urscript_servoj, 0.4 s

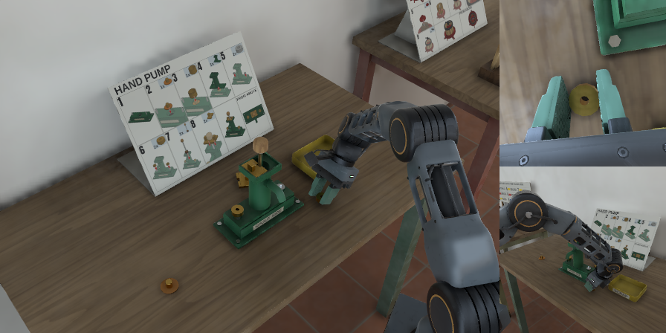R joints 51 55 80 31 66 -137, 439 -327 33, 20 50 -84, 93 -37 0, 28. Torso joints 484. Camera 161 577 1009, 34 -64 -69, -88 -47 0
servoj([0.8892, 0.9537, 1.3900, 0.5374, 1.1583, -2.3898])
rq_move(179)
set_torso([0.484])

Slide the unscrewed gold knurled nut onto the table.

servoj([0.8899, 0.9766, 1.3813, 0.5395, 1.1472, -2.3975])
rq_move(254)
